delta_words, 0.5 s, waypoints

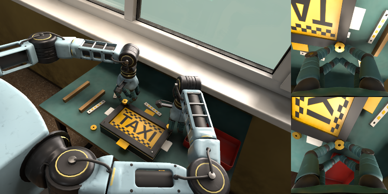R 179 651 479, 0 100 0, 16 0 99, 19, tips 18 -18 130, 19 17 131, -19 5 126, -19 -5 126. L -17 651 619, -1 100 0, -92 0 39, 20, tips 19 19 131, 19 -18 131, -19 -7 127, -19 7 127. Base. Camera 731, 7 72 69, 100 -10 0

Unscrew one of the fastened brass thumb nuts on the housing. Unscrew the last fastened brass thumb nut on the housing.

R left 1 up 2 near 5 cw 12 open 13t500492501i500507500m500511501r500489502 L right 3 up 2 near 2 cw 11 open 13t500508500i500492500m500490502r500510502 B500500500
